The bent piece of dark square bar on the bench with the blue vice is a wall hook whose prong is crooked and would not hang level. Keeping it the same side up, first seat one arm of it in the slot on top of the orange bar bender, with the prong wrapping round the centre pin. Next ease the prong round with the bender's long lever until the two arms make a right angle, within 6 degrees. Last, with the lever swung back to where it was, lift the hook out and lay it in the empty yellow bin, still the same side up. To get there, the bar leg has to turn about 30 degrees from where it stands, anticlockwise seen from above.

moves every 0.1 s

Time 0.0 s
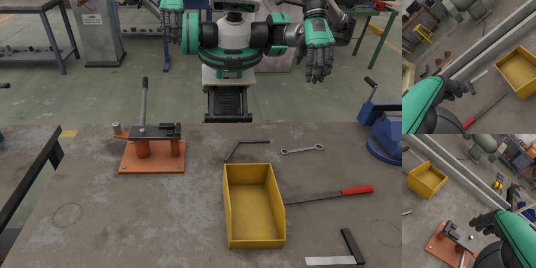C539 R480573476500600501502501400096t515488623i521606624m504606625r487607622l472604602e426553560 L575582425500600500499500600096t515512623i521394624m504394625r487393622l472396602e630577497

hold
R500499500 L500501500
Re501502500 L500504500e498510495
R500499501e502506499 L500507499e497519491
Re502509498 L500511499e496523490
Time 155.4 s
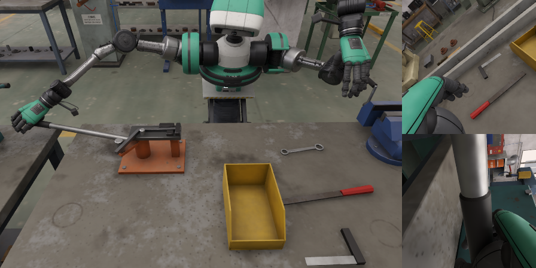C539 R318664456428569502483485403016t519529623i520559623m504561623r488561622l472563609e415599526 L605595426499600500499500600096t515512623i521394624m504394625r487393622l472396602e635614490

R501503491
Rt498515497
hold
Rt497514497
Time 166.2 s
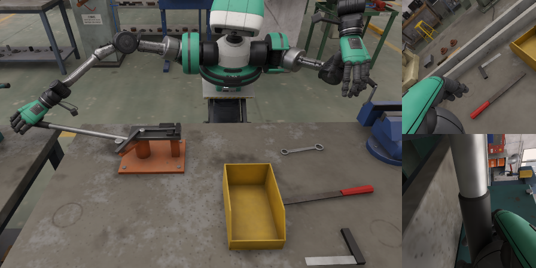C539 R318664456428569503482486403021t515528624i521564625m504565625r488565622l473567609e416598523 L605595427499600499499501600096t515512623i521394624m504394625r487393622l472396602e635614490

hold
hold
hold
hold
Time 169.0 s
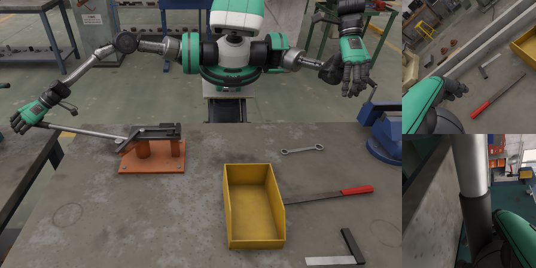C539 R318664456428569503483486402020t515529624i521564625m504565625r488565622l473567609e416599523 L605595427499600499499501600096t515512623i521394624m504394625r487393622l472396602e635614490

Rt499525493
hold
hold
hold
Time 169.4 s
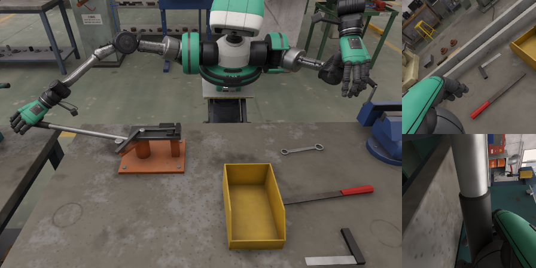C539 R318664456428570503483486402020t515529624i521564625m504565625r488565622l473567609e416598522 L605595427500600499499501600096t515512623i521394624m504394625r487393622l472396602e635614490

Rt499524493
hold
hold
hold
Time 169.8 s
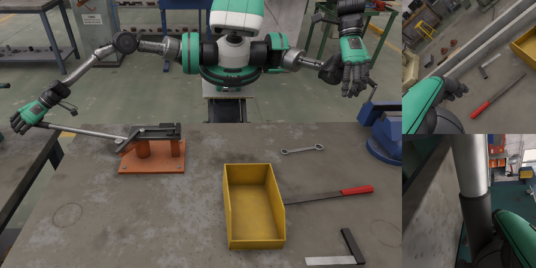C539 R318664456428570503483486402020t515530624i521564625m504565625r488565622l473567609e417598522 L605595426500600499499500600096t515512623i521394624m504394625r487393622l472396602e635614490

hold
hold
Rt500523493
hold
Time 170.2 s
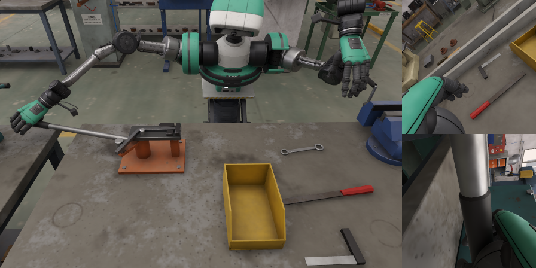C539 R318664456428570503483486402019t515530624i521564625m504565625r488565622l473567609e417598522 L605595426500600500499500600096t515512623i521394624m504394625r487393622l472396602e635614490

Rt500523494
hold
Rt500522494
hold
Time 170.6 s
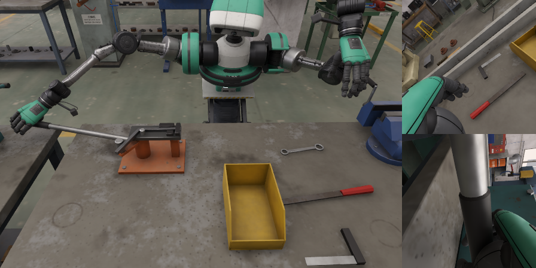C539 R318664456429570503482486402019t515530624i521564625m504565625r488565622l473567609e417598522 L605595426500600500499500600096t515512623i521394624m504394625r487393622l472396602e635614490

hold
Rt500522494
hold
hold
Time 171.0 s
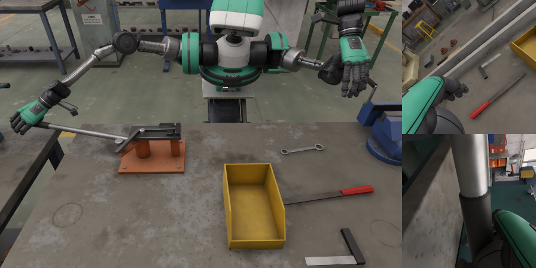C539 R318664456429570503482487402019t515530624i521564625m504565625r488565622l473567609e417598521 L605595426500600500499500600096t515512623i521394624m504394625r487393622l472396602e635614490

hold
Rt500521494
hold
hold
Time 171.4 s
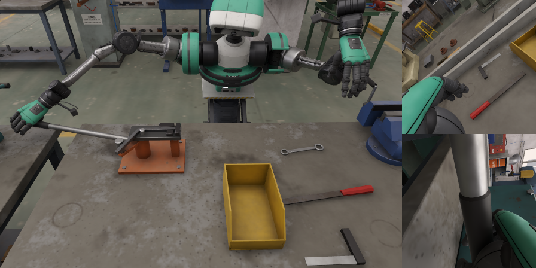C539 R318664456429570503482487402019t515530624i521564625m504565625r488565622l473567609e417598521 L605595426500600500499500600096t515512623i521394624m504394625r487393622l472396602e635614490

R501502489t501521495
hold
Rt501520495
hold
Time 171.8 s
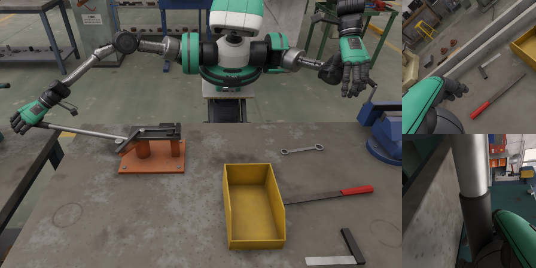C539 R318664456429570503482487402019t515530624i521564625m504565625r488565622l473567609e417598521 L605595426500600500499500600096t515512623i521394624m504394625r487393622l472396602e635614490

hold
hold
Rt500520495
Rt500519495
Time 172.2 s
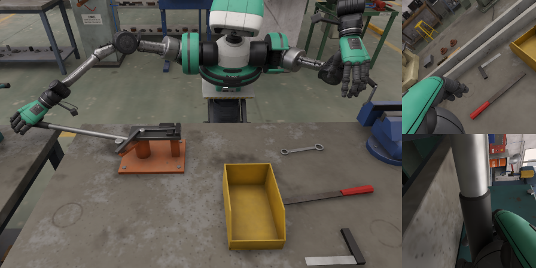C539 R318664456429570503482487402019t515530624i521564625m504565625r488565622l473567609e417598521 L605595426500600500499500600096t515512623i521394624m504394625r487393622l472396602e635614490

hold
hold
hold
hold
